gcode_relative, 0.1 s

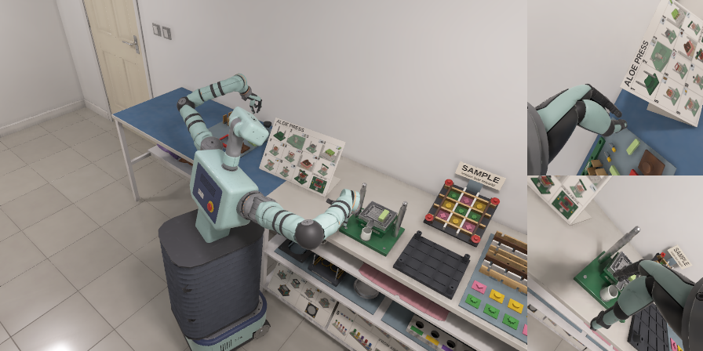R 450 -381 167, 0 0 -100, 95 31 0, 79, tips 12 -7 104, 20 85 106, 6 86 105. L 455 393 315, 0 1 -100, -100 9 0, 1, tips 13 -29 104, 13 -49 105, 6 -37 62. Base. Camera -483 -1110 1240, 44 66 -61, 84 -54 3

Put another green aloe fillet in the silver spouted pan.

T1 G91 G1 X0.0 Y1.1 Z0.6 A0.0 B0.0 C0.0 S79.1
T2 G91 G1 X0.3 Y1.0 Z-0.5 A0.0 B0.0 C0.0 S1.0
M100 (base) -1.5 13.6 1.5
